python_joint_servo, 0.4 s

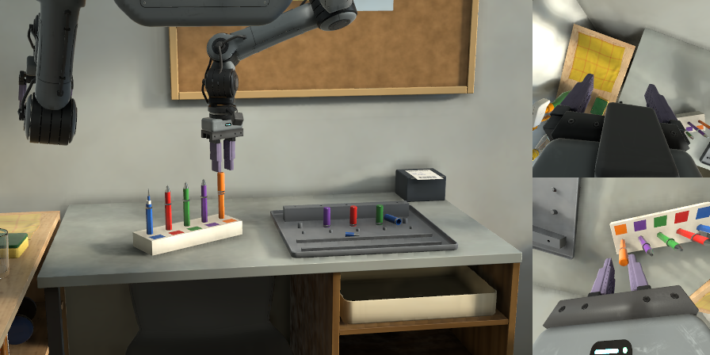R joints 69 19 -104 91 -68 -21 131, 400 -63 173, 1 1 -100, -51 86 0, 27. L joints -2 8 9 122 4 -96 -2, 466 368 326, 40 19 -90, 17 -98 -12, 94. Torso joints 696. Base. Camera -1459 81 579, 96 -13 -23, -14 -99 0
right.servo_j([1.197, 0.327, -1.820, 1.594, -1.195, -0.371, 2.278])
right.gripper.move(0.027)
left.servo_j([-0.035, 0.139, 0.156, 2.131, 0.065, -1.680, -0.038])
left.gripper.move(0.094)
torso.move(0.696)
base.move(0.000, 0.000, 0.000)

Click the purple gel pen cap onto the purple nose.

right.servo_j([1.267, 0.577, -1.835, 1.788, -1.191, -0.346, 2.216])
left.servo_j([-0.035, 0.140, 0.156, 2.132, 0.065, -1.681, -0.038])
